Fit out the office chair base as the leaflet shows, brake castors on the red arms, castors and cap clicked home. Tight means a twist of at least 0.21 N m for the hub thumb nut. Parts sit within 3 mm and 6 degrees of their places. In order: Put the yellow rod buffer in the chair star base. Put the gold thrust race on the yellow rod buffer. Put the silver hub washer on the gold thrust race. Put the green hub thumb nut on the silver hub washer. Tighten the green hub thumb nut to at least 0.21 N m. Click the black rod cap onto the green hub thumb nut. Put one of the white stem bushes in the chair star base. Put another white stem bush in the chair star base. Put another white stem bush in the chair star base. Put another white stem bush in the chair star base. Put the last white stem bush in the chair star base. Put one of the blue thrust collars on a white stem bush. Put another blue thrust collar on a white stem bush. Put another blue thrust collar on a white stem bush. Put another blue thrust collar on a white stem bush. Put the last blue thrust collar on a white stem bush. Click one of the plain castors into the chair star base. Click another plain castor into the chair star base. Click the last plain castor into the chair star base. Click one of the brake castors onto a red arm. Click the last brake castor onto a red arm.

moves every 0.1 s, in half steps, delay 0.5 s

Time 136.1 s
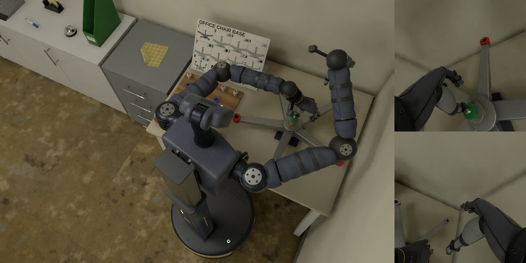C562 R610781456500600500565500576096t515488623i521606624m504606625r487607622l472604602e599774368 L589843437500600500402500520037t505476623i523424625m506424625r490460566l478460559e495800482

L475494531t495512501
L478492516t492508500
L486494502t495501500
Lt497497500
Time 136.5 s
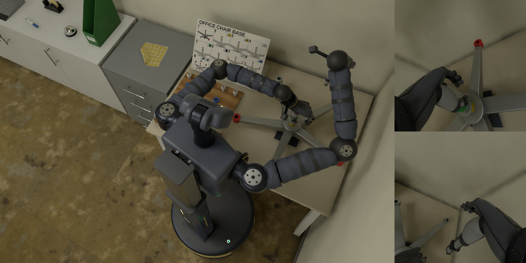C562 R610781455500600500565500576096t515488623i521606624m504606625r487607622l472604602e599774368 L581843436500600500402500521035t522474623i523424625m506424625r490460566l478460559e491799486

Lt499496500
hold
L502504502
L508508499t500499500
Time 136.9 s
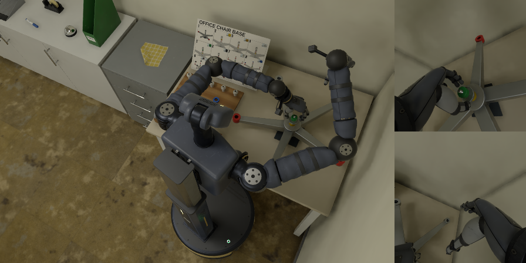C562 R610781456500600500565500576096t515488623i521606624m504606625r487607622l472604602e599774368 L577842441500600500402500520047t516486624i523424625m506424625r490460566l478460559e486799490

L519510505
L533506516
L544504519
L546502506
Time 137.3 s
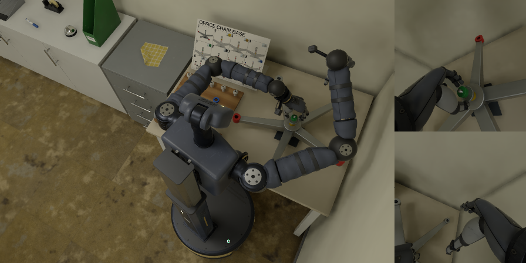C562 R610781456500600500565500576096t515488623i521606624m504606625r487607622l472604602e599774368 L578842441500600500402500520043t515482624i523424625m506424625r490460566l478460559e486799490

L540502487t500494499
L530500466t501493499
L510500455t503493500
L486500454t506495500e507490495
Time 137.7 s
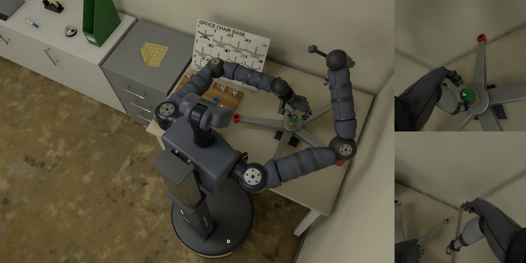C562 R610781456500600500565500576096t515488623i521606624m504606625r487607622l472604602e599774368 L583843443500600500402500520047t515487625i523424625m506424625r490460566l478460559e490800487

L460500460t508500501
L440502470t507506501
L439500501t504509501
L457492542t499505500
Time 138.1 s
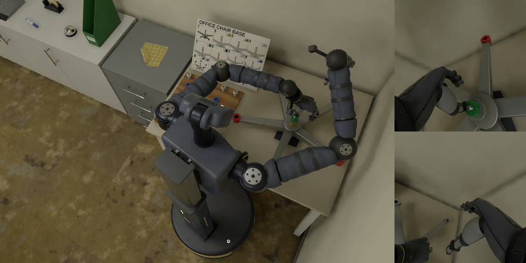C562 R610781456500600500565500576096t515488623i521606624m504606625r487607622l472604602e599774368 L590843439500600500402500520039t510478623i523424625m506424625r490460566l478460559e495800482

L477492553498486500500t497503500
L491496530498462500500
L497498505500436502500
L499498496500414502500
